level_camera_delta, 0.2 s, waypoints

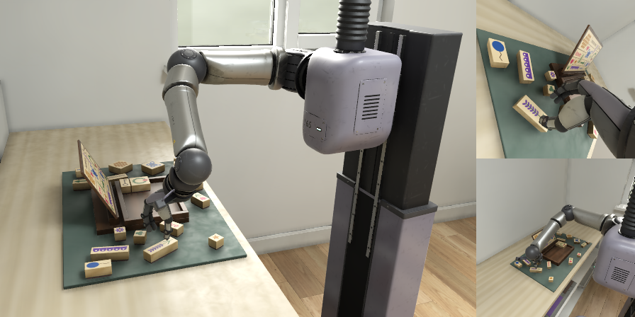R -156 520 872, 0 100 0, -74 0 67, 37, tips 13 15 104, 20 64 105, 5 64 105, -8 34 56. Base. Camera 580, 1 37 93, 100 -3 0

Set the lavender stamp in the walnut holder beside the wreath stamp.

R505506486500497500501t500500500i500499500m500500500r500500500 B500500500
